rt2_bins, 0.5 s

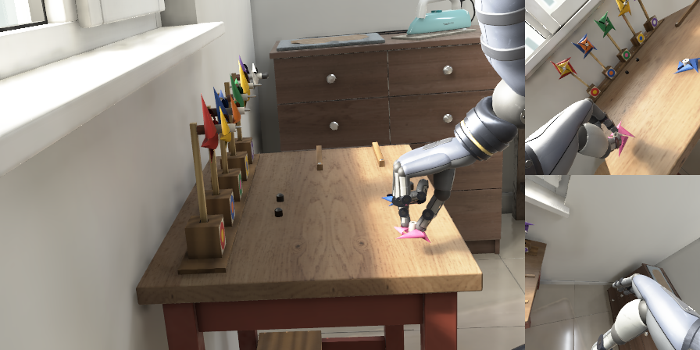R 545 -226 419, 0 0 -100, 100 0 0, 96, tips 15 -12 123, 21 106 124, 4 106 125, -13 107 122, -28 104 102. L 201 470 52, 16 11 -98, -94 -28 -19, 0, tips 15 -36 125, 16 -57 126, 7 -44 65, -10 -41 58, -21 -40 53. Base. Camera -214 1243 393, 64 -71 -29, -76 -65 -8

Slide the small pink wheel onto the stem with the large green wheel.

0 128 128 128 128 128 128 0 128 128 128 128 128 128 128 128 128 128 128 128 128 128 128 184 105 166 180 76 113 255 128 128 128 128 128 128 128 127 128 128 128 128 128 127 128 128 128 128
